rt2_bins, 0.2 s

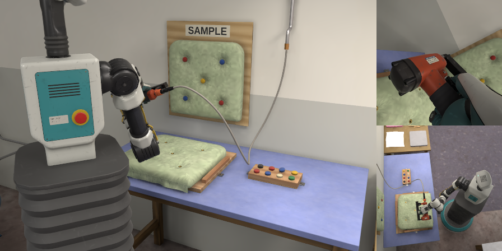R 416 -373 294, 0 -33 -94, 94 -33 12, 24, tips 25 41 89, 12 113 120, 5 46 83, -11 42 78, -26 41 61. Base. Camera -1127 62 749, 87 -37 -32, -39 -92 -1

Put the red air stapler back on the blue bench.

0 128 127 128 128 128 128 232 128 128 128 128 128 128 128 128 128 128 128 128 128 128 128 120 101 103
